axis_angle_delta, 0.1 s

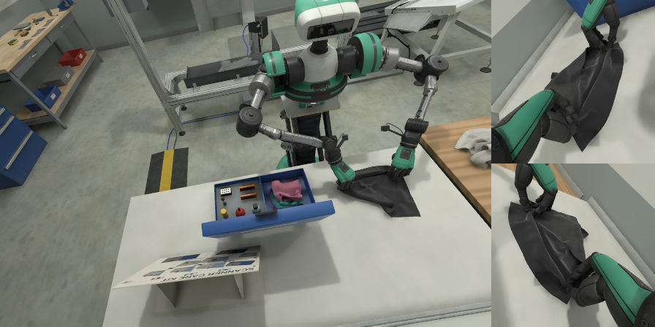R 469 12 875, 2 0 -100, 83 56 1, 0, tips 14 37 124, 20 50 125, 4 50 125, -13 47 121, -27 49 109. L 457 230 874, -2 1 -100, -83 56 2, 0, tips 16 -40 123, 21 -54 125, 4 -55 125, -12 -51 122, -28 -53 109. Base. Camera 974 -364 1781, -62 -4 -78, 12 98 -14

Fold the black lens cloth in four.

right position: 0.0 0.0 0.1; rotation: -0.29 0.95 -0.06 0.1; thumb: 0.3 1.2 -0.4; index: 0.0 -0.7 -0.3; middle: 0.0 -0.4 -0.2; ring: 0.0 0.0 0.0; little: 0.0 0.0 0.0
left position: 0.0 0.0 0.1; rotation: 0.72 0.69 -0.07 0.1; thumb: 0.1 -0.9 -0.3; index: 0.0 0.6 -0.2; middle: 0.1 0.3 -0.1; ring: 0.0 0.1 0.0; little: 0.0 0.1 0.0
base: 0.0 0.0 0.0
